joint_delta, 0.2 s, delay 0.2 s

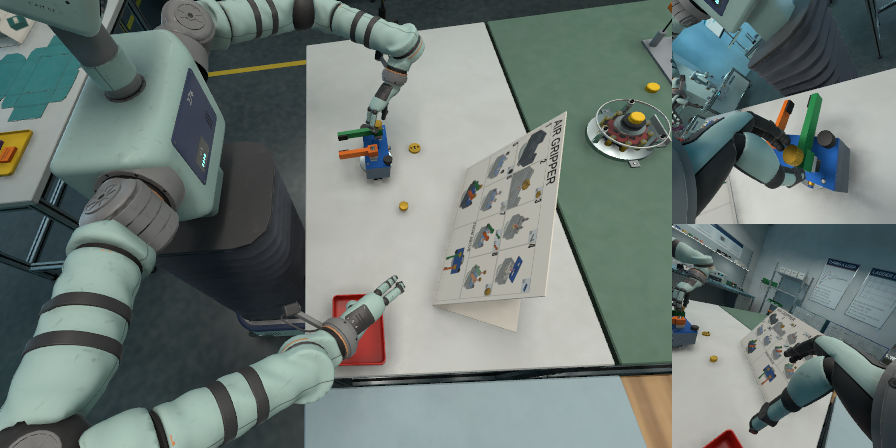R joints 109 106 -142 123 -138 -17 -107, 387 -307 1086, 14 50 -85, 88 32 34, 81, tips 13 -10 103, 18 89 104, 3 90 105. L joints 58 50 -57 78 145 -107 -62, 444 203 990, 0 0 -100, 64 77 0, 36, tips 12 -15 105, 17 -63 105, 3 -64 106. Torso joints 359. Base. Camera 386 -480 1714, -9 46 -88, 99 -3 -12

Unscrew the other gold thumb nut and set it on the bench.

L496498499499493503498492t500494500i500506500m500506500 B500500500
